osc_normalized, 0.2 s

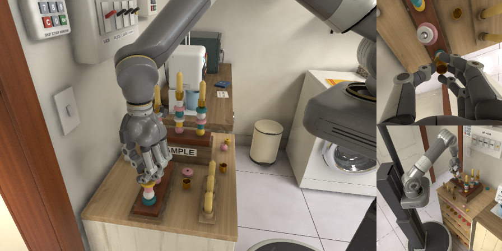R 405 476 145, -1 0 -100, -96 -26 1, 22, tips 0 -18 174, 30 8 174, 0 27 179, -30 8 174. Base. Camera -44 728 564, 65 -59 -48, -66 -75 2

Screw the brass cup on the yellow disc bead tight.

[0.004, -0.008, -0.002, 0.001, 0.001, -0.316, 0.90, 0.000, 0.006, 0.001, 0.000, -0.007, 0.000, 0.000, 0.000, 0.000, 0.000, 0.000, 0.000, 0.000, 0.000, 0.000]
